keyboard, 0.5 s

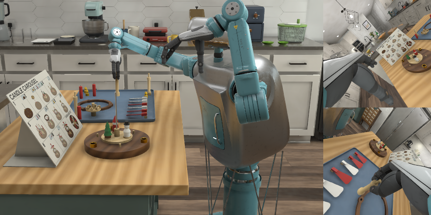R -230 458 2028, 0 100 0, -4 0 -100, 14, tips 15 32 124, 24 61 126, 6 61 125. L 67 245 1248, -25 97 3, 96 26 -12, 96, tips 15 12 123, 21 -106 124, 4 -106 125. Base. Camera 626, 0 30 96, 100 0 0

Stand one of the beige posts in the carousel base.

R> a34 r6 s138 e4 x14
